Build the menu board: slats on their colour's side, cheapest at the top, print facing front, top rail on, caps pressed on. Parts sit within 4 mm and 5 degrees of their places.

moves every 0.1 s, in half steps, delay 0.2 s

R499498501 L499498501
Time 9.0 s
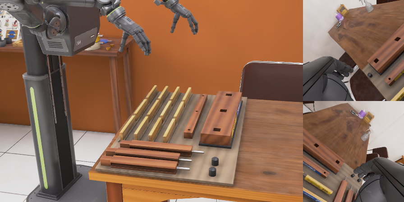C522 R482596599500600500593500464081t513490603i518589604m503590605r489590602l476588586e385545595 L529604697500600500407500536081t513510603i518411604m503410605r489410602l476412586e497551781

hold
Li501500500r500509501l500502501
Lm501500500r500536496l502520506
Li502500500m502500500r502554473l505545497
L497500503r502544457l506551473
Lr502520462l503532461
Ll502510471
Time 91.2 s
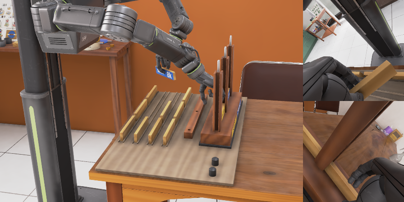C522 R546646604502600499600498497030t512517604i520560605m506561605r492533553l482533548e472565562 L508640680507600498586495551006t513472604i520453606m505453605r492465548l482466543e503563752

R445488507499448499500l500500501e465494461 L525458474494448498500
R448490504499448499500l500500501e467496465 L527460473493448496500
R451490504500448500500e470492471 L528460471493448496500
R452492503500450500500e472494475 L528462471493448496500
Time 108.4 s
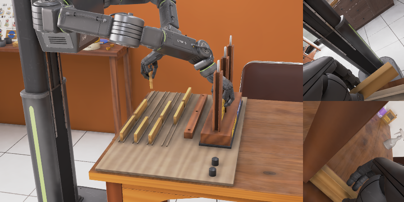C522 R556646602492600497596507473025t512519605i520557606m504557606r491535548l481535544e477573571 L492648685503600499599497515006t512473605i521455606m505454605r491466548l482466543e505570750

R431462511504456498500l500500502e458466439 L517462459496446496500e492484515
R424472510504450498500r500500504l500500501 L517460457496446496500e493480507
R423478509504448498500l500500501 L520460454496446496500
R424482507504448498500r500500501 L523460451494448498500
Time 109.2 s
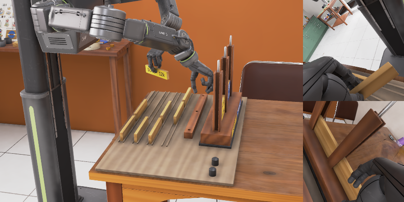C522 R537635605495600497598505518031t513518604i520561606m505561605r492534555l482533549e465564555 L499637672508600498574495567006t512473605i521455606m505454605r491466548l482466543e502565754

R433494494503446500500 L529460437493448496500t504483494r500499499l500499499
R436496491504448498500 L530460439491448498500
R437500489503448500500 L530460436491448498500
R438500488503448500500 L530460436491448498500
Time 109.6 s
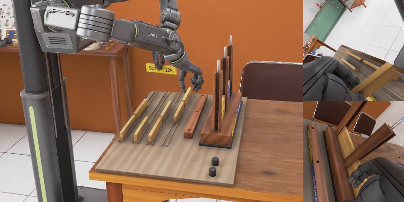C522 R527634604496600497589505545031t513518604i520561606m505561605r492534555l482533550e457562548 L504630662511599497552497585006t513473605i521455606m505454605r491465547l482465543e504561751

R441502485503448500500 L532460434491448498500
R442504483503448500500 L534460434491448498500e518460452
R444506482501446499500 L536460433490448496500
R447508482501446499500 L536460433490446496500
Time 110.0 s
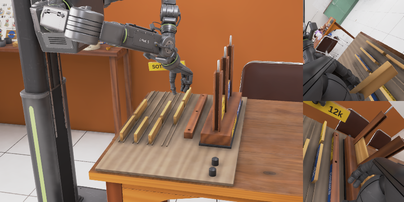C522 R518634602497600498573503568031t513518604i520561606m505561605r492534555l482533550e450562543 L510624652513599497526500596006t513473605i521455606m505454605r491465547l482465543e506556746

R449508482501446499500e468520482 L539462433490446496500
R452510482501446499500 L539464433489446498500
R454512480501448499500 L540464434489448498500
R456514477501448499500 L542466435489448498500
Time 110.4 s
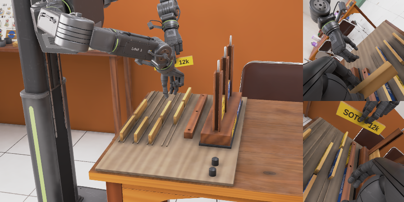C522 R510636599499600498551502586031t513518604i520561606m505561605r492534555l482533550e444565539 L516619642515599496498504600006t513473605i521455606m505454605r491465547l482465543e509551738

R459516477501448499500 L543466437489448498500
R459516477500446497500 L543468437489446498500
R462518477500446497500 L545470438487446496500
R463518478499446499500 L546470439487446496500
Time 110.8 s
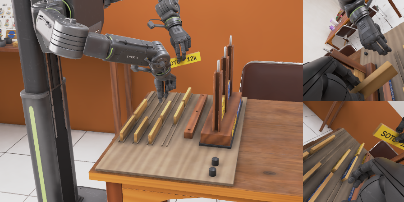C522 R503638595500600498524501597031t513518604i520561606m505561605r492534555l482533550e440569537 L523613631517598495471510595006t513473605i521455606m505454605r491465547l482465543e512552729

R466520478499448499500e506510502 L546472442487446496500e511502424
R469520478499448499500 L545474444489448498500t502483494r500499500
R472522478499448499500 L546476445489448498500
R473522479499448499500 L547476448487448496500
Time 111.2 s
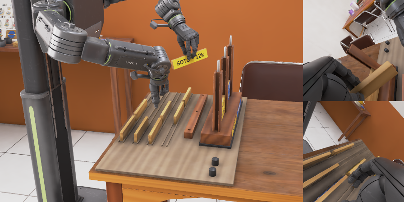C522 R498641591502600498496502600031t513518604i520561606m505561605r492534555l482533550e439572537 L530609621520598494445516582006t513473605i521455606m505454605r491465547l482465543e515553719

R476524479499448499500 L548480452487448496500
R478524480499448499500 L548480455486448498500
R480526480499448499500 L549482458486448498500
R483526483497448500500e528506514 L550486459486448498500
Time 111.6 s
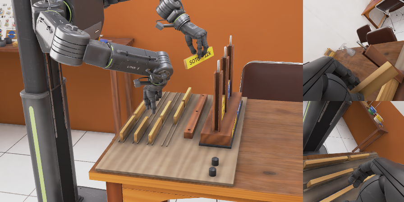C522 R494645588504600499468502595031t513518604i520561606m505561605r492534555l482533550e440574537 L538605612522597494425521563006t513473605i521455606m505454605r492464547l482465543e516554707

R485526484496448499500e538492518 L553488462486450498500
R489526485496448499500e545480521 L556488464487454499500
R491526486497448497500e542482522 L562492470490466499500
R494526486497450497500e540490522 L564494474
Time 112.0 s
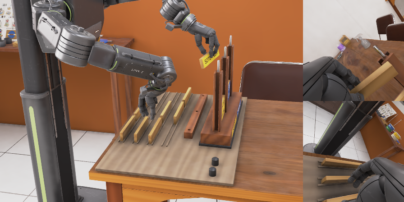C522 R491649584505600499442504582031t513518604i520561606m505561605r492534555l482533550e444575539 L547603605525597493411525538006t513473605i521455606m505454605r492464547l482465543e515555695

R495524490497456497500e541490523 L547496483499492499500
R495518493497464500500e537488522
R497510497e528490517
R497504500497488500500
